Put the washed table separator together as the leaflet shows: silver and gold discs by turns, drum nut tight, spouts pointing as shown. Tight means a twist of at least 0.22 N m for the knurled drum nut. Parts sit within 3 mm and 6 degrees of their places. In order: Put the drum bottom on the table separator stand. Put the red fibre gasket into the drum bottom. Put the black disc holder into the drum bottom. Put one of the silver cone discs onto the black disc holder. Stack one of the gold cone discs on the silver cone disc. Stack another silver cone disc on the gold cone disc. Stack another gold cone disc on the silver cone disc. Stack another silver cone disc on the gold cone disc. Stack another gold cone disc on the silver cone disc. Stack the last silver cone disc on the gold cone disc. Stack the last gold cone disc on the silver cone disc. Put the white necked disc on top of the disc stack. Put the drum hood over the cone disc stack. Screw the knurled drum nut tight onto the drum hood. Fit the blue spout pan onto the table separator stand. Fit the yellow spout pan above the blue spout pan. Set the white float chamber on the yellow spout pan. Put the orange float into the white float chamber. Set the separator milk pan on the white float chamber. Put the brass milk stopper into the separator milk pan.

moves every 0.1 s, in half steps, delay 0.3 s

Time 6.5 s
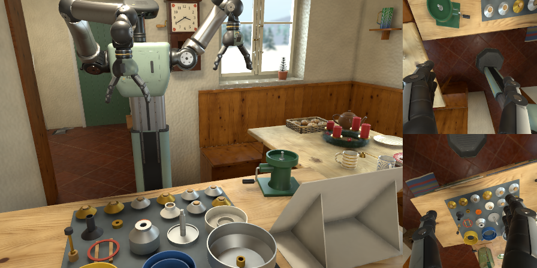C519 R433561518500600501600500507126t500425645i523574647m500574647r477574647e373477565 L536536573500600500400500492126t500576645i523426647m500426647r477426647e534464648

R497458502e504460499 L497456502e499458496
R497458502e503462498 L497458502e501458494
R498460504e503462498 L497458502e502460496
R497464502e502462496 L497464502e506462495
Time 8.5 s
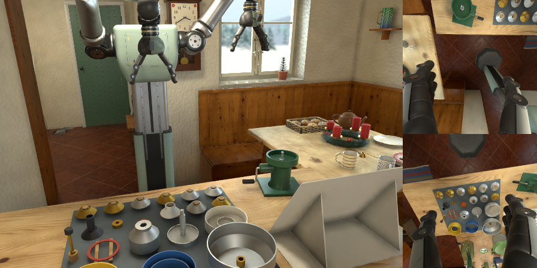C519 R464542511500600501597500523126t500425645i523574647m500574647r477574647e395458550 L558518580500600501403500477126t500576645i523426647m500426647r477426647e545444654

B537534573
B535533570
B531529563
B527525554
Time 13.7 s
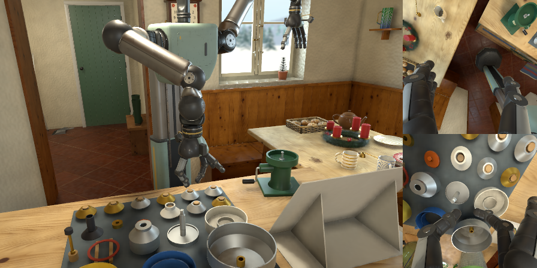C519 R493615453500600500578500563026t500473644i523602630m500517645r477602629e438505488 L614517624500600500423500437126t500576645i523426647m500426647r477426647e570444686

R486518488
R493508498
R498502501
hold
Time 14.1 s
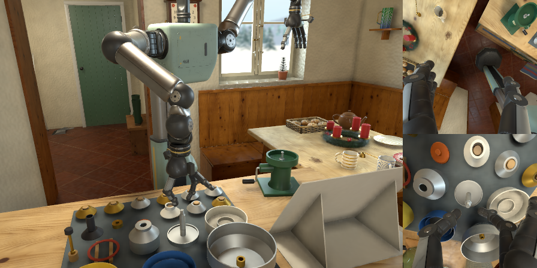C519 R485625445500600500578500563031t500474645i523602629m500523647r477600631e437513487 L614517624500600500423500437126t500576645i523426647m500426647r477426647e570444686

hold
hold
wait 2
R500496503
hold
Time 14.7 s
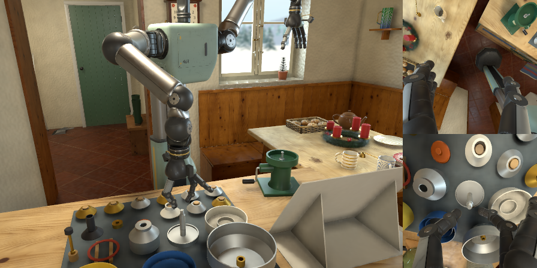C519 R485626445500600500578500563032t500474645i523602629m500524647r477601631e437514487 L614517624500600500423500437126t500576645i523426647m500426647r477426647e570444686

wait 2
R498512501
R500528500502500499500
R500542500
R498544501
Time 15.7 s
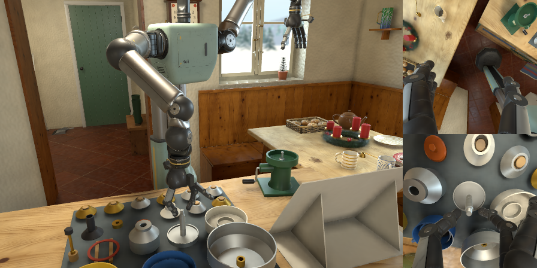C519 R485634445500600501578499563032t500474645i523602629m500524647r477601631e440519488 L614517624500600500423500437126t500576645i523426647m500426647r477426647e570444686

hold
hold
hold
Rt500504500m500497500r500502498
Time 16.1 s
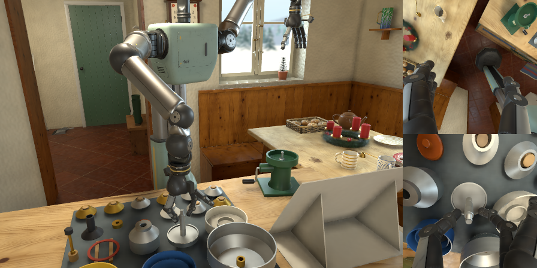C519 R485638445500600501578499563032t500474645i523602629m500524647r477601631e441522488 L614517624500600500423500437126t500576645i523426647m500426647r477426647e570444686

Rt500505500m500495500
Rt500505500
Rt500505500m500495500
Rt500505500m500495500
Rt500505500m500495500
Rt500501500m500495500
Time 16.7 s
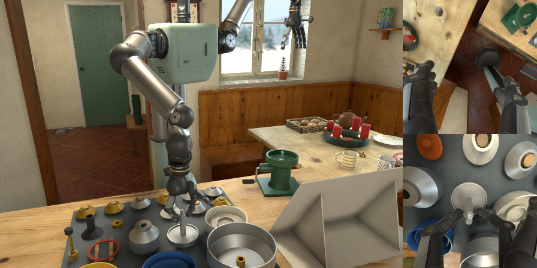C519 R485638445500600500578499563024t500478645i523602629m500520647r477600632e441522488 L614517624500600500423500437126t500576645i523426647m500426647r477426647e570444686

Rm500495500
Rt500504498m500495498
Rt500512496i500496504m500486494r500499500
R498500501t500517493i500494505m500479489r500496503
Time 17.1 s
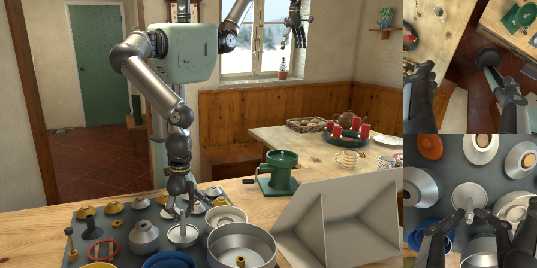C519 R485638445500600500578499563015t500481645i523602629m500514647r477600632e441522488 L614517624500600500423500437126t500576645i523426647m500426647r477426647e570444686

Rt500517493i500494505m500479489r500494505
Ri500494505m500478489r500495504
Rt500517493i500494505m500477489r500497502
Ri500493505r500497502
Rm500476488
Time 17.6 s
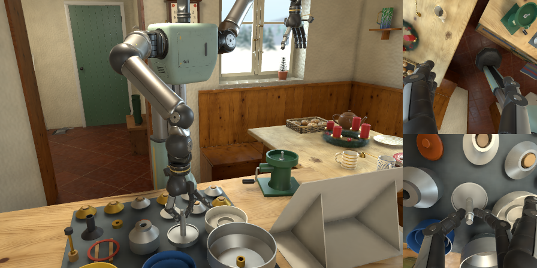C519 R485638445500600501578499563012t500484645i523597634m500513646r477594637e441522488 L614517624500600500423500437126t500576645i523426647m500426647r477426647e570444686

Rt500518493r500497502
R500488503t500518492i500495503m500475487
R500468503i500495503m500474487
R510444510t500519491i500495503m500472485
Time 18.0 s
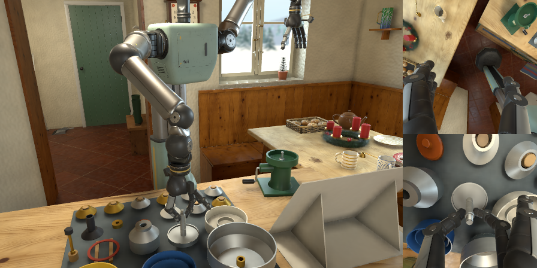C519 R485638445500600500578499563011t500484645i523590639m500513646r477590639e441522488 L614517624500600500423500437126t500576645i523426647m500426647r477426647e570444686

R524426524t500521490i500496502m500471484
R541422539
R556428550i500498501e516458498
R570438557i500497501
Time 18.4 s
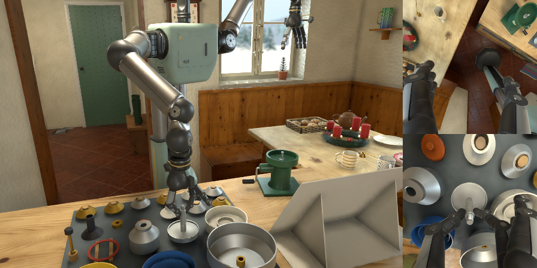C519 R485634445500600500578500563011t500484645i523586642m500513646r477588641e439518488 L614518624500600500423500437126t500576645i523426647m500426647r477426647e570444686

R572450560
R575456564
R576460565500500500500t500520491i500497501
R575464564e559484507
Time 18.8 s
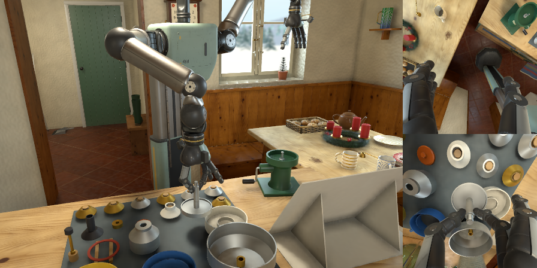C519 R498617455501600500578499563011t500484644i523582644m500513646r477587641e440509487 L614517624500600500423500436126t500576645i523426647m500426647r477426647e570444686

R575466564e560484509
R578466568e565486513
R577468567
R579468566
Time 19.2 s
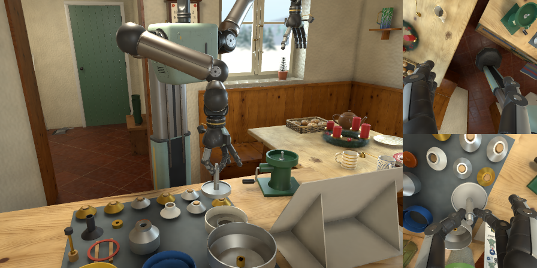C519 R515609469500600500578500563011t500484645i523578645m500513646r477587641e450506488 L614518624500600500423500437126t500576645i523426647m500426647r477426647e570444686

R577470564e576474527
R577472567e577474531
R575472568e574484534
R578474568e575492538
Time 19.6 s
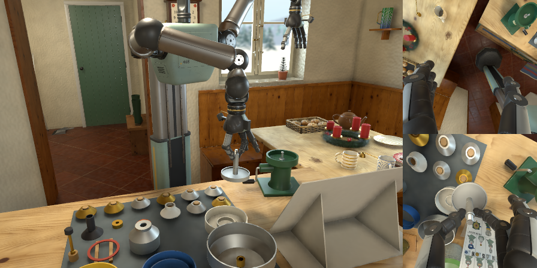C519 R532603483500600500578500563011t500484645i523578645m500513646r477587641e463503491 L614518624500600500423500437126t500576645i523426647m500426647r477426647e570444686

R576476565499500498500e577492544
R577480567e579484553
R578482568e579484560
R575486564
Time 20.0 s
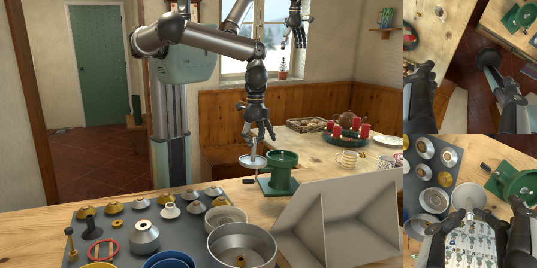C519 R550597498500600500578500563011t500484645i523578645m500513646r477587641e480499499 L614518624500600500423500437126t500576645i523426647m500426647r477426647e570444686

R572492563
R563498555
R545500541
R526500523
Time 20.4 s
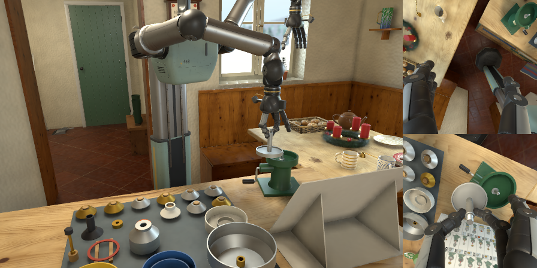C519 R567594512500600500578500563011t500484645i523578645m500513646r477587641e496496511 L614518624500600500423500437126t500576645i523426647m500426647r477426647e570444686

R510500513
R502500506
hold
hold
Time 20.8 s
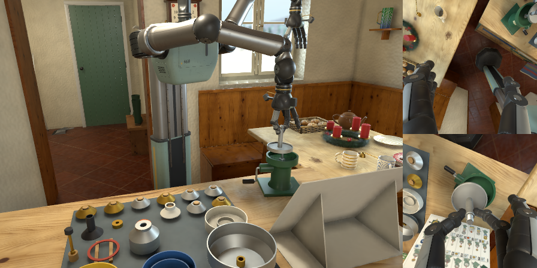C519 R579594521500600500578500563011t500484645i523578645m500513646r477587641e507499521 L615518624500600500423500437126t500576645i523426647m500426647r477426647e570444686

hold
hold
hold
R493496501
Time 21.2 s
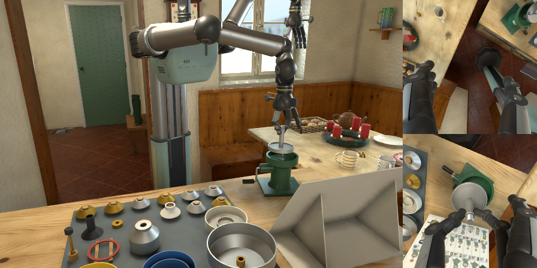C519 R580595522501600500578500563011t500484645i523578645m500513646r477587641e507500522 L614518624500600500423500437126t500576645i523426647m500426647r477426647e570444686

hold
hold
hold
hold
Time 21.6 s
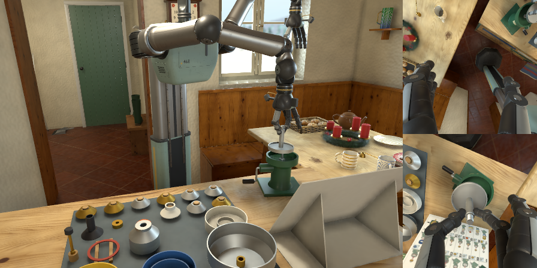C519 R579595522501600500578500563011t500484645i523578645m500513646r477587641e507500522 L614518624500600500423500436126t500576645i523426647m500426647r477426647e570444686

hold
hold
hold
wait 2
R503504510502500499500
